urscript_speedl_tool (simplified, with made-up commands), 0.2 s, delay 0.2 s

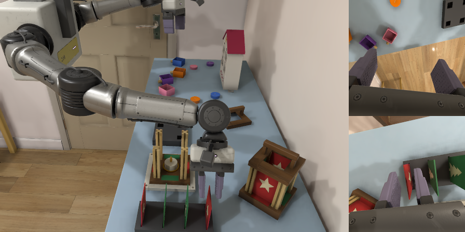R 89 484 421, -2 86 -51, -100 0 5, 26. L 6 294 1062, 5 99 -14, -40 -10 -91, 94. Base. Camera 617, 1 55 83, 100 -1 0

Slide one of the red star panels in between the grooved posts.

right: speedl(in_tool([-0.017, 0.001, 0.027, 0.00, 0.00, 0.00]), a=5)
right: rq_move(184)
left: speedl(in_tool([0.000, 0.000, 0.000, 0.00, 0.00, 0.00]), a=5)
left: rq_move(0)
set_base([0.000, 0.000, 0.00])
